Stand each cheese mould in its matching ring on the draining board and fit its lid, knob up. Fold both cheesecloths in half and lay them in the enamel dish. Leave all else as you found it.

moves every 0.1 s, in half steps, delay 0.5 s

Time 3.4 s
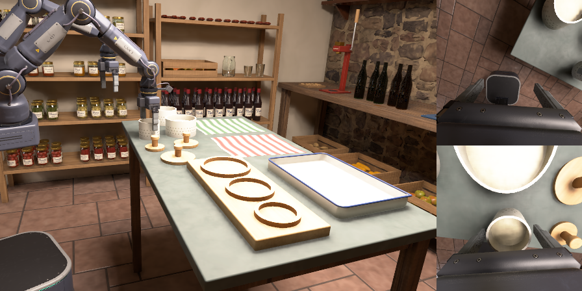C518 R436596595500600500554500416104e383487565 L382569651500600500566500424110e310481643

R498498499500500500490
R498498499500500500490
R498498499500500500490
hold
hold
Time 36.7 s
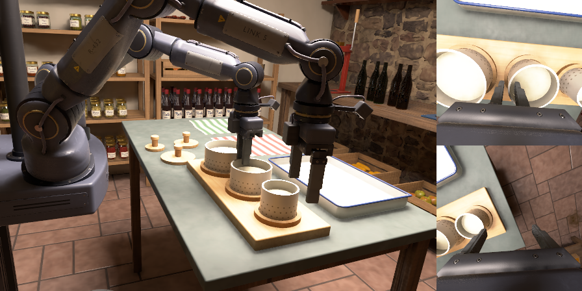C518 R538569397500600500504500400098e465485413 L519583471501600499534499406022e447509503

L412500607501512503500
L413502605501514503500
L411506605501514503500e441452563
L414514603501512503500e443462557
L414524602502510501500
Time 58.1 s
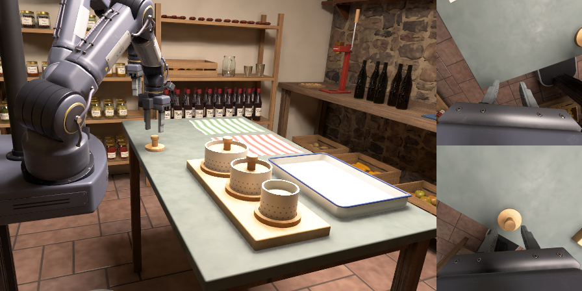C518 R446589558500600500585500448050e442491491 L418569628500600500490500401044e385471568

R500534496
R499524497 L500498496
hold
R499502497
hold
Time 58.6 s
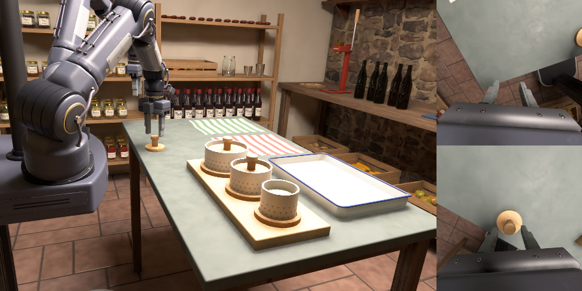C518 R447594558500600500585500448050e442493493 L418569628500600500490500400044e385471568

R499498497500500500460
R499498497500500500460
R499498497500500500460
hold
hold
R499498497500500500465
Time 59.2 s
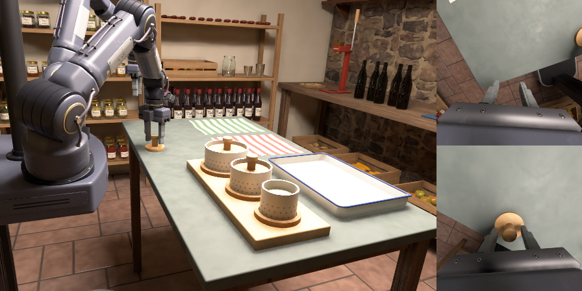C518 R447600558500600500585500448050e443496494 L418569627500600500490500400044e385470568

hold
hold
hold
hold
hold
hold
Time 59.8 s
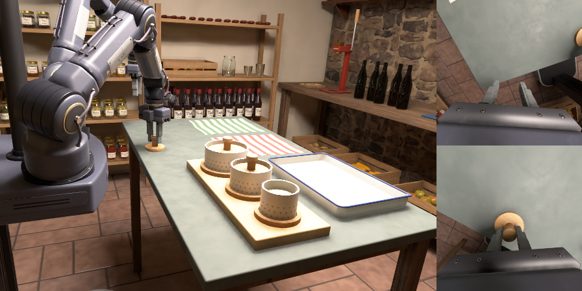C518 R447600558500600500585500448028e443496494 L418569627500600500490500400044e385470568

R502480494
R507460488
R520448465500504500500
R536448441500506500500
R554448418500510500500
R564452403500514500500
R569454396500518500500
R571454392498520499500
R570454394498520499500
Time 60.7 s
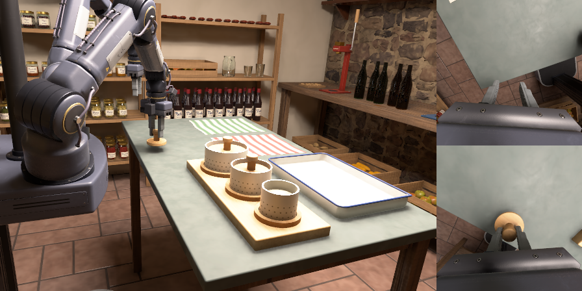C518 R450592553500600500584500446028e443491490 L418569627500600500490500400044e385470568

R567454397500522500500
R567456395500524500500
R571458392498524499500
R571466392497524501500
R571472392500526500500
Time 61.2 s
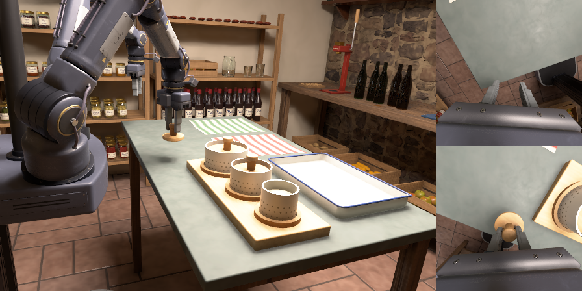C518 R468579527500600500575500434028e448477467 L418569627500600500490500400044e385471568

R574476390500526500500
R571478391498526499500
R574480390498526499500
R571482392500526500500
R572484389500526500500
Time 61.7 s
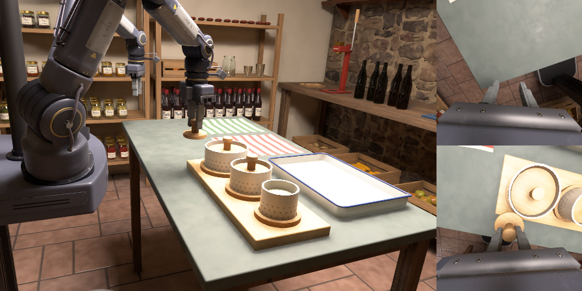C518 R487569498500600500558500419028e448471445 L418569627500600500490500400044e385471568

R571488391501524498500
R574494390499522497500
R574500390498520499500
R573506393500518500500
R569510396500516500500
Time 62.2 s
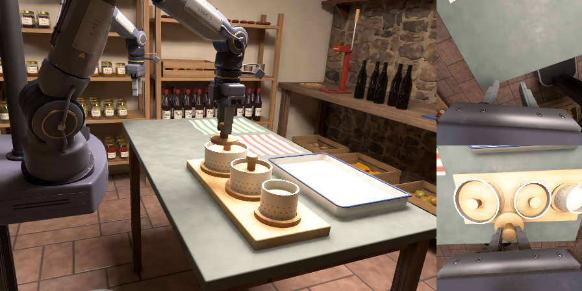C518 R507564468499600500536500407028e448470431 L418569627500600500490500400044e385471568

R556522413500512500500
R541532435499508497500
R524532462499504497500
R512524481
R503512493
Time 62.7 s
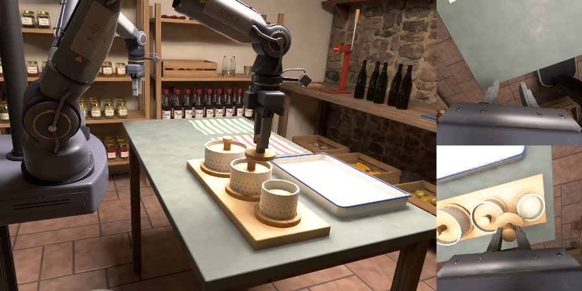C518 R525563442499600500520500402028e455474425 L418569627500600500490500400044e385471568

R499502497
R498498499500502500500
hold
hold
hold
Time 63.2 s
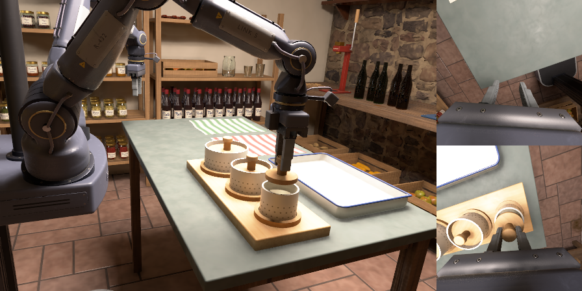C518 R535570426500600500513500401028e463481422 L418569627500600500490500400044e385471568

hold
R497498501
hold
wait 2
R496510499
R496524499
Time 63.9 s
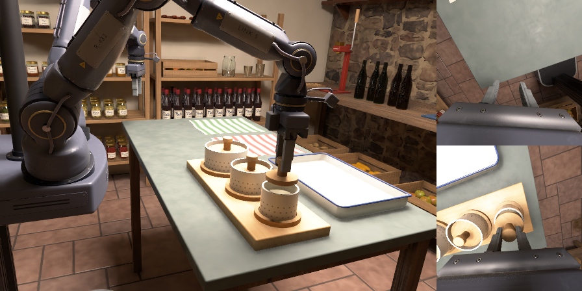C518 R535571426500600500512500401028e463481422 L418569627500600500490500400044e385471568

R496536499501500498500
R498540499
R498536499
R498526499500500500516
R498512499
hold
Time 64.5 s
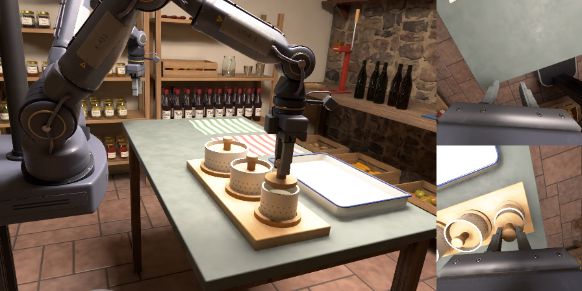C518 R535574426500600500512500401028e464482422 L418569627500600500490500400044e385471568

hold
R498500499
hold
hold
hold
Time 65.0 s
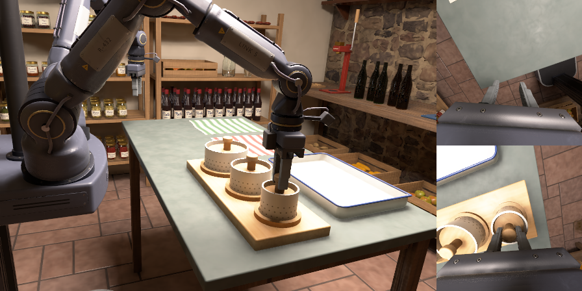C518 R535581426500600500512500401028e466484422 L418569627500600500490500400044e385471568

R498480499 L514504493500504500500
R498460499 L537510482500508500500
R499442508500498500500 L569518467500516500500
R499436519500494500500 L598524455500526500500
R499450547500484500500 L611528449500534500500
R498470575500474500503 L616530447500538500503
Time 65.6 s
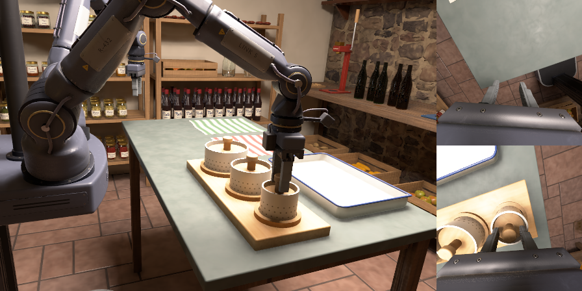C518 R535582426500600500512500401044e466484422 L418569627500600500490500400044e385471568

R497488594500464500500 L618532446500542500500
R496498597500458500500 L613530448501544498500
R495502595500456500500 L611528449501546498500
R494504590500454500500 L611528449500548500500
R496506585500454500500 L613530448500548500500
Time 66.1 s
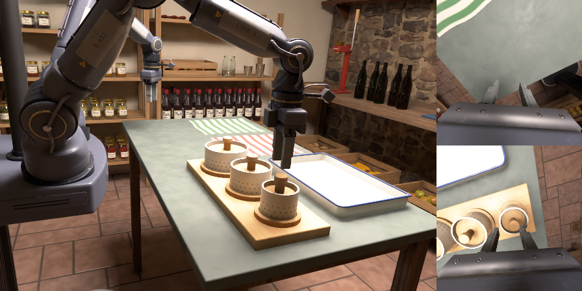C518 R535569431501600500518500402044e462480423 L438574618500600500472500404044e395473569

R499508579500454500500 L611528447499546497500
R497508578502454501500 L614528446499546497500e581556487
R496508576502454501500 L613530448501544498500
R498510575500456500500 L613530448501540498500
R498510577500456500500 L608528450500534500500
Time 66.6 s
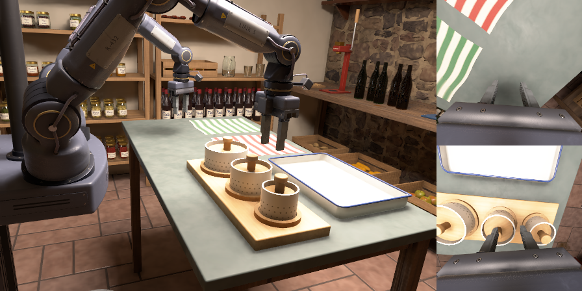C518 R534568455500600500550500413047e465482432 L467582605499600500438500421047e414482570

R495508578500454500500 L594524458500526500500
R496508576500454500500 L573518467501518498500
R495510582501454498500 L551512475501512498500
R496514585501454498500 L530506484501506498500
R497524589500454500500 L513502494
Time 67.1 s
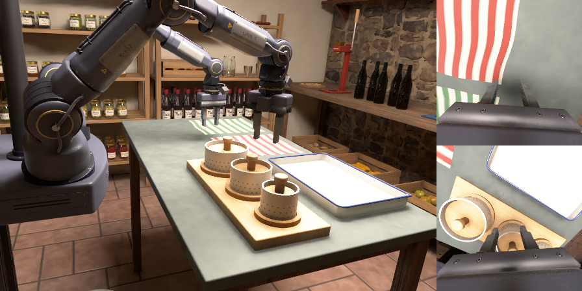C518 R534570477500600500582500443047e470487441 L498591591499600500411499455047e435498566

R495538593500454500500
R495558593500458500500
R497568589501464498500 L496498499
R497568572501476498500
R496560554502484501500
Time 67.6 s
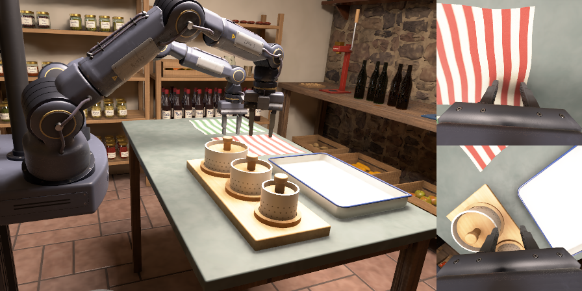C518 R534574501500600500599500487047e475495453 L520596581499600500404499473047e447514561

R499542530502490501500
R499528514
R499512504
R498502499501500498500
hold
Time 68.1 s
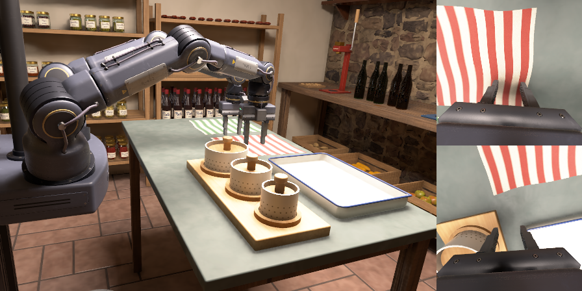C518 R534589525500600499598500522047e479514472 L520597581500600500404500473047e448514561

hold
hold
hold
hold
R497498497 L496498499
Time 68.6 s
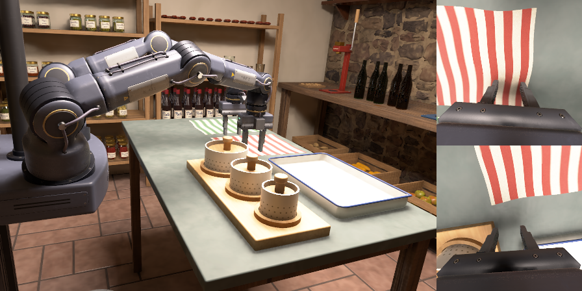C518 R534596529500600500596500527047e479521476 L520597581500600500404500473047e448514561

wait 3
B501502500
B503509501
B506519502
B510529503
B513537504
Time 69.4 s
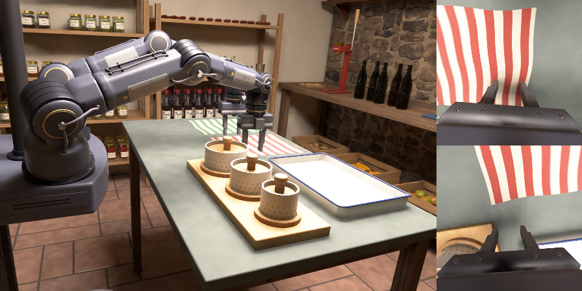C518 R534596529500600500596500527047e479520475 L520597581500600500404500473047e447514561

L497500503 B516545504
B518553505
B520558506
B521562507
B522564507
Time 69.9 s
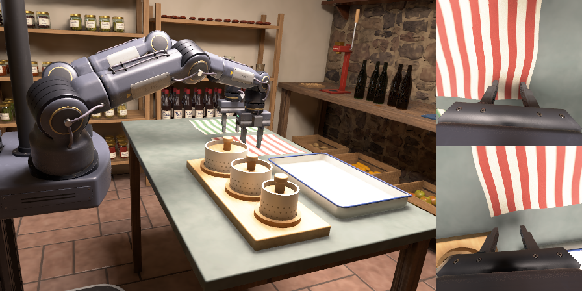C518 R534596537500600500596500527047e479520484 L519596589500600500404500472047e447514569

B522565506
B521562506
B520561506
B519556506
B517550506
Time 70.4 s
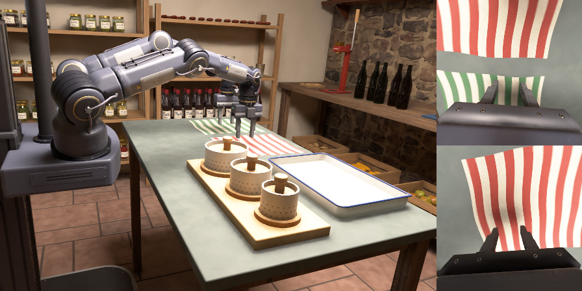C518 R532596571500600500596500529047e478520516 L516597623500600500405500470047e445514601

B515544505
B512536504
B510527503
B506518502
hold
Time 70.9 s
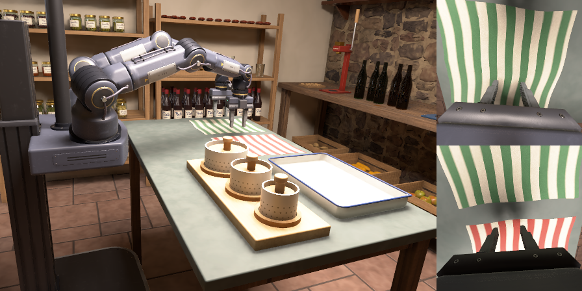C518 R528596614500600500595500531047e476520554 L512597665500600500405500468047e441514638

hold
hold
hold
hold
hold
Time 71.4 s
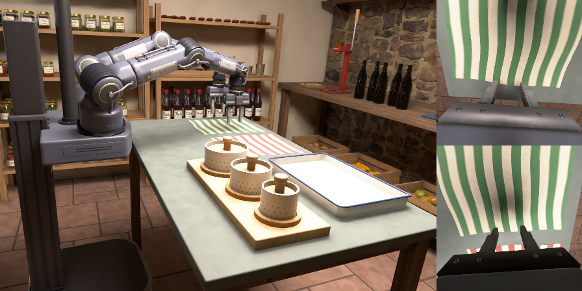C518 R527596632500600500595500533047e475520574 L509597682500600500406500467047e438514657

hold
hold
R501516498 L501514498
R503532497 L503530499
R501542496 L503540499
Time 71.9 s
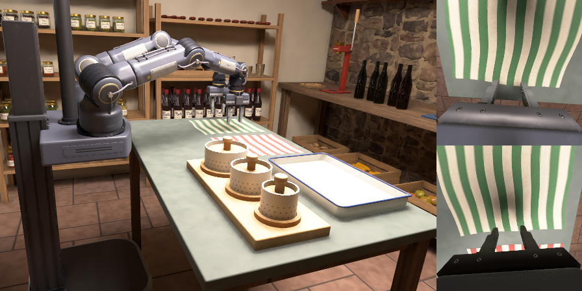C518 R527596631500600500595500533047e475520574 L509597682500600500406500467047e438514658

R499538497 L499536497
R499530497 L497528497
R499522497 L497520497
R499510497 L499510497
R496504499
R496504499500500500497 L498502499500500500497
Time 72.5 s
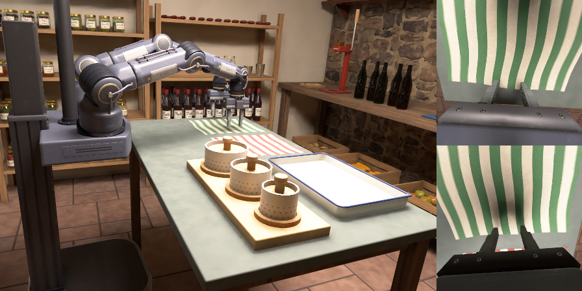C518 R527602631500600500595500533047e476524575 L510602682499600500406499467047e440518658

R496504499500500500490 L498502499500500500490
R496504499500500500490 L498502499500500500490
R496504499500500500490 L498502499500500500490
R498504499500500500490 L496502499500500500490
R499504497500500500490 L496502499499500502490
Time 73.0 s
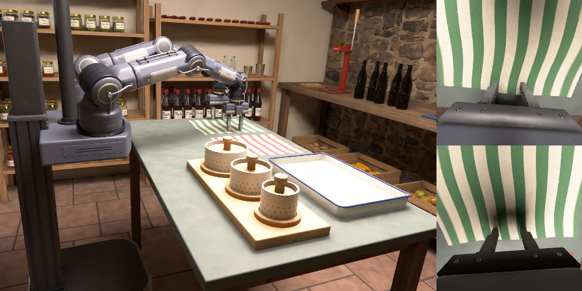C518 R527607631500600500595500532047e476526575 L510607682500600500406500467047e440520658

R499504497500500500490 L496502499499500502490
R499504497500500500490 L496502499500500500490
R496504499500500500490 L495502496500500500490
R496504499500500500490 L497502497499500502490
R496504499500500500490 L498502499499500502491
R496504499500500500491 L498502499500500500492
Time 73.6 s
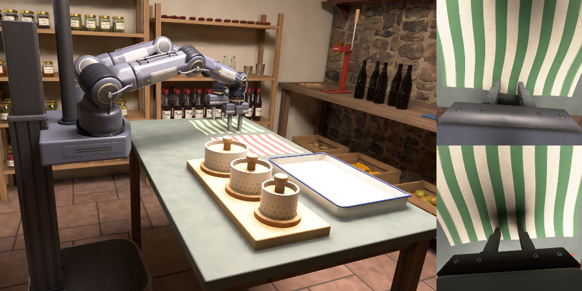C518 R527607631500600500595500532037e476526575 L510607682500600500406500467037e440520658

R497504497500500500495 L496502499500500500495
R497504497500500500495
R499504497500500500495
hold
hold
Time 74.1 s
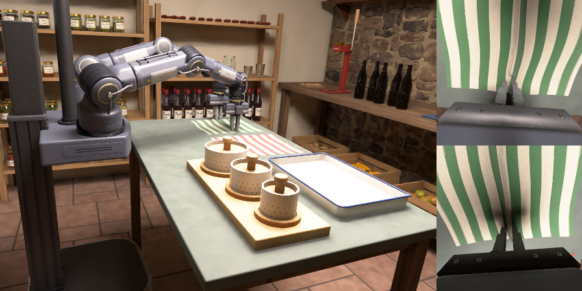C518 R527607631500600500595500532012e476527575 L510607682500600500406500467010e441521658

hold
hold
hold
R497504497
hold
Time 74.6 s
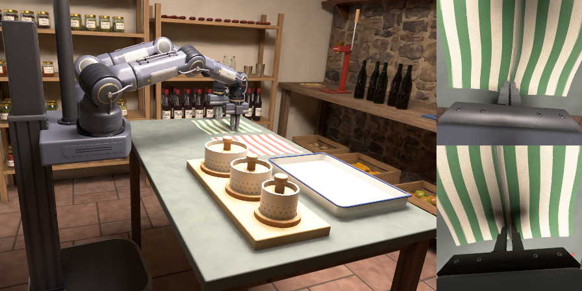C518 R527607631500600500595500532010e476527575 L510607682500600500406500467002e440520658

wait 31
R497484497 L496482499
R497460497 L496458499
R499426497 L496426499
R497404497 L497404497
R501396496501498498500 L501396496501500498500
R511402494501498496500 L509402493501498496500
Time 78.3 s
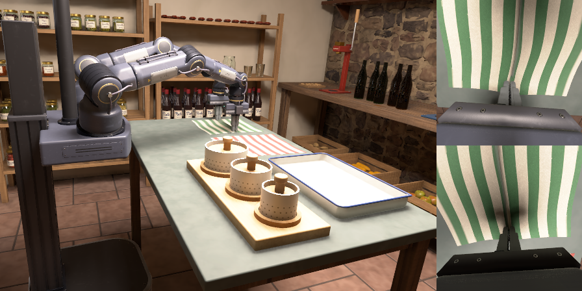C518 R527607631500600500595500532002e476526575 L510607682500600500406500467002e440520658

R536420484504496491500 L528420483504496491500
R562438475507492481500 L548438472507494481500
R574456471510490474500 L557454465510490474500
R576462470512490470500 L557460465514488471500
R573468473514488469500 L553468465514488469500
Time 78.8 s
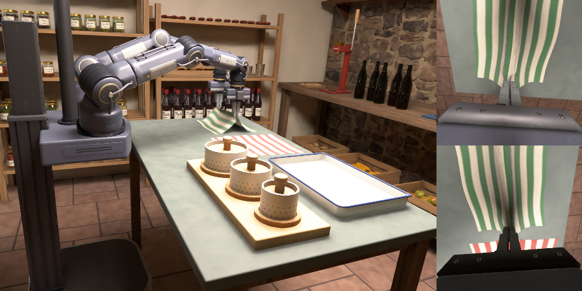C518 R527590631500600500595500532002e474517574 L510590682500600500406500467002e437511657

R570470476515488467500 L549470468515488467500
R567470477515488467500 L547470467515488467500
R569470478517488468500 L547470467517488468500
R571470479518488471500 L550472466516488470500
R576468476518488471500 L555468466518486471500
